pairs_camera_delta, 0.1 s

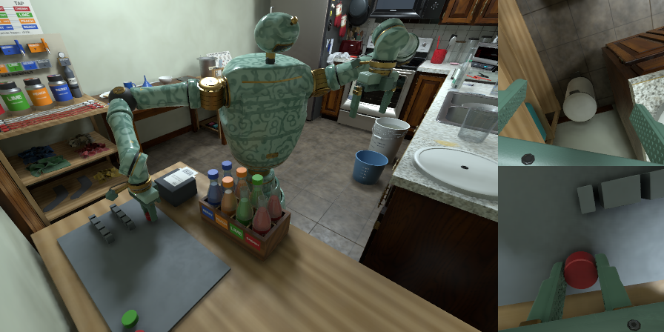R -340 167 799, 0 83 55, -78 -34 52, 31. L 386 -176 749, 0 84 55, 94 -18 28, 110. Base. Camera 615, 0 -83 -55

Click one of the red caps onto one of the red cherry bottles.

R: position x=+26 y=-24 z=-24 grip=-31 | L: position x=+0 y=+0 z=+0 | base forward=+0 left=+0 turn_left=+0.0
